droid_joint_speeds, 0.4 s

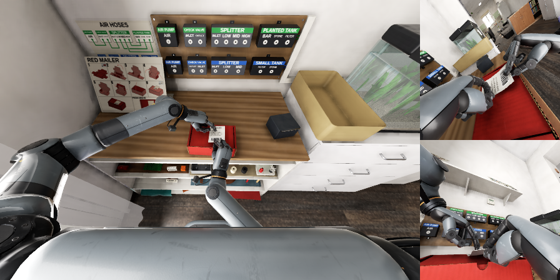R joints -15 12 -48 111 71 55 -51, 481 -31 898, 94 16 -30, 34 -48 81, 0, tips 16 38 123, 24 48 124, 6 44 66, -13 42 59. L joints 46 50 -57 101 90 -46 -34, 556 34 882, 3 -17 -99, -20 97 -17, 0, tips 35 -78 95, 29 -106 122, 6 -40 65, -13 -38 60. Torso joints 680. Base. Head 0 55. Camera 123 -1 1424, 57 0 -82, 0 -100 0

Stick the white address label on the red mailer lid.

[0.00, 0.00, 0.00, 0.00, 0.00, 0.00, 0.00, 1.00, 0.000, 0.000, 0.000, 0.000, 0.000, 0.000, 0.000, 0.000, 0.000, 0.000, 0.000, 0.003, -0.12, 0.11, -0.03, 0.23, -0.14, 0.08, 0.13, 1.00, 0.000, 0.000, 0.000, 0.003, -0.017, -0.007, 0.000, 0.000, 0.000, 0.000, 0.000, 0.000, 0.000, 0.000, 0.000, 0.000, 0.00, 0.00]
